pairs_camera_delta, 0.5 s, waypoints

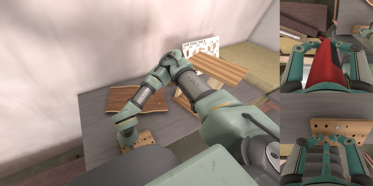R -54 257 579, 0 69 73, 99 8 -7, 17, tips 0 -17 147, 14 8 146, -14 8 146. L -406 24 207, -2 67 74, 58 -60 56, 39, tips 0 24 145, 19 -17 146, -31 -10 146. Base. Head -24 47. Camera 1530, 0 -68 -73

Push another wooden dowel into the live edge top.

R: position x=+0 y=+13 z=+14 rotation rx=+0.5 ry=-0.3 rz=-0.4 grip=-1 thumb thumb_x=+0 thumb_y=+0 thumb_z=+0 index index_x=+0 index_y=+0 index_z=+0 middle middle_x=+0 middle_y=+0 middle_z=+0 | L: position x=+0 y=-1 z=-1 grip=-15 thumb thumb_x=-1 thumb_y=-32 thumb_z=-20 index index_x=-39 index_y=+23 index_z=-32 middle middle_x=+47 middle_y=+21 middle_z=-32 | base forward=+0 left=+0 turn_left=+0.0 | head pan=+0.2 tilt=+0.0
